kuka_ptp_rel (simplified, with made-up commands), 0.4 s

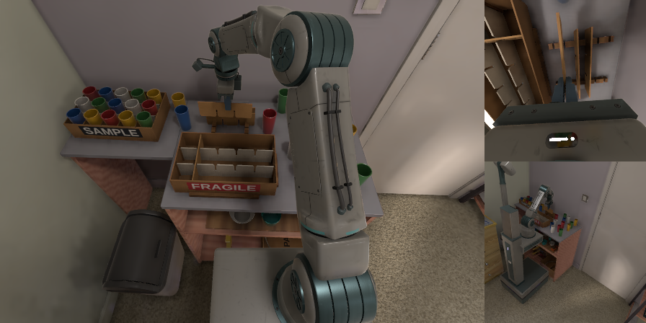R joints -8 42 19 79 -14 61 -58, 629 198 131, 1 0 -100, 100 -7 1, 3. Torso joints 483. Base. Head 0 54. Camera -3 150 685, 58 0 -81, 0 -100 0

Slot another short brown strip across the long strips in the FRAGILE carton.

PTP_REL {A1 -4.76, A2 -7.70, A3 -4.98, A4 10.21, A5 4.87, A6 -3.69, A7 25.12}
GRIP(0.0)
